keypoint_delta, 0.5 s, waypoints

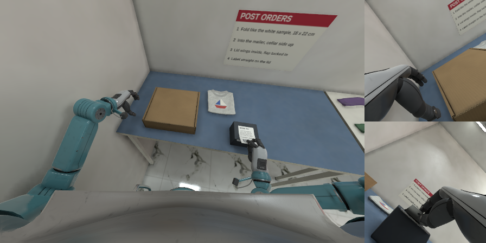R 314 522 232, 16 50 85, 10 -86 49, 0, tips 16 39 124, 23 50 125, 4 50 125. L -233 457 400, 21 94 27, -5 29 -96, 71, tips 15 -4 125, 21 -89 125, 5 -90 126. Base. Camera 620, 0 83 56, 100 0 0

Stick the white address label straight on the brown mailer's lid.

R500487503500499499500499499t501513495i497489495m500495498 L500500500499501495500499504t500501500i500500500m500500500 B500500500
